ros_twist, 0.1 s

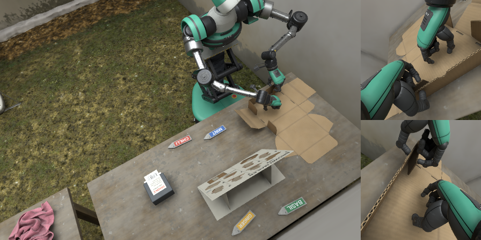R 586 8 796, 1 1 -100, 2 100 1, 28, tips 16 23 123, 15 88 125, 7 43 75, -9 40 65, -21 39 58. L 504 91 835, 1 2 -100, -100 -6 -1, 11, tips 18 -27 106, 18 -64 108, 6 -43 72, -10 -41 64, -22 -39 58. Base. Camera 1144 -726 2049, -52 15 -84, 46 88 -13

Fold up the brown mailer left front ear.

right_twist: {linear: {x: 0.000, y: 0.000, z: 0.000}, angular: {x: 0.00, y: 0.00, z: 0.00}}
right_gripper: {position: 0.065}
right_thumb: {thumb_x: -0.001, thumb_y: -0.038, thumb_z: -0.011}
right_index: {index_x: 0.000, index_y: 0.000, index_z: 0.000}
right_middle: {middle_x: 0.000, middle_y: 0.000, middle_z: 0.000}
right_ring: {ring_x: 0.000, ring_y: 0.000, ring_z: 0.000}
right_little: {little_x: 0.000, little_y: 0.000, little_z: 0.000}
left_twist: {linear: {x: 0.000, y: 0.000, z: 0.000}, angular: {x: 0.00, y: 0.00, z: 0.00}}
left_gripper: {position: 0.011}
left_thumb: {thumb_x: 0.000, thumb_y: 0.000, thumb_z: 0.000}
left_index: {index_x: 0.000, index_y: 0.000, index_z: 0.000}
left_middle: {middle_x: 0.000, middle_y: 0.000, middle_z: 0.000}
left_ring: {ring_x: 0.000, ring_y: 0.000, ring_z: 0.000}
left_little: {little_x: 0.000, little_y: 0.000, little_z: 0.000}
cmd_vel: {linear: {x: 0.000, y: 0.000}, angular: {z: 0.00}}
